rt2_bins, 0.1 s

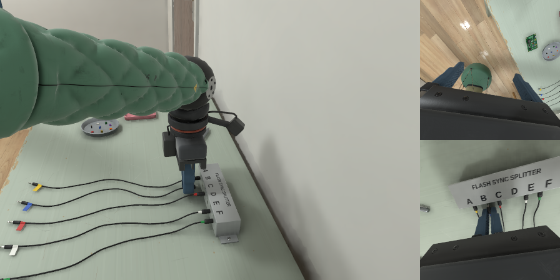R 670 -717 823, 0 0 -100, -71 -71 0, 6. L 687 -84 1035, 0 0 -100, 0 -100 0, 110. Camera 229 -1039 1242, 73 46 -50, 55 -84 4

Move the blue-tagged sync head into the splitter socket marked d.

0 127 127 135 128 128 128 255 128 128 128 128 128 128 0
